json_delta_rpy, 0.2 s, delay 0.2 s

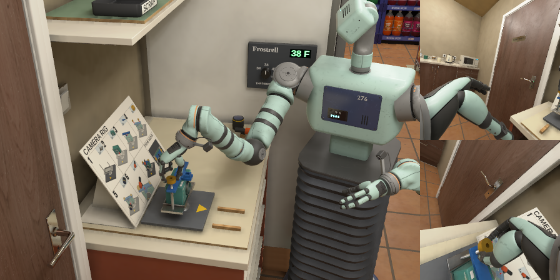R 583 -393 181, 0 0 -100, 75 -66 0, 14, tips 12 21 104, 12 57 105, 5 38 53. L 434 88 183, 26 -86 -45, -95 -16 -25, 81, tips 13 10 103, 18 -89 104, 3 -89 105. Base. Camera 1554 294 952, -76 -43 -48, -49 87 -1

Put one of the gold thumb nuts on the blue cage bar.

{"right": {"position": {"x": -1.6, "y": -0.8, "z": -3.8}, "grip": 0.01}}
